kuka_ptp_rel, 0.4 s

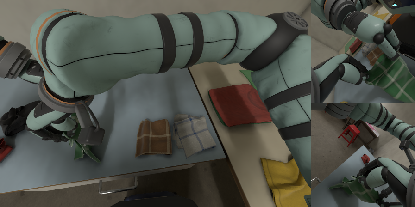R joints 115 28 -66 110 111 -68 36, 341 160 306, 0 2 -100, -6 100 2, 0, tips 11 38 102, 20 45 104, 4 47 104. L joints 90 89 -54 125 145 -73 -10, 425 165 305, 0 -2 -100, -6 100 -2, 0, tips 14 -37 103, 17 -48 106, 5 -45 104. Torso joints 127. Base. Head -5 38. Camera 227 -6 566, 57 -7 -82, -8 -100 3

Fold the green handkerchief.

R: PTP_REL {A1 -4.18, A2 4.65, A3 -0.81, A4 6.13, A5 -2.90, A6 1.11, A7 -0.10}
L: PTP_REL {A1 0.04, A2 -5.81, A3 -2.15, A4 1.30, A5 -8.16, A6 3.66, A7 4.88}
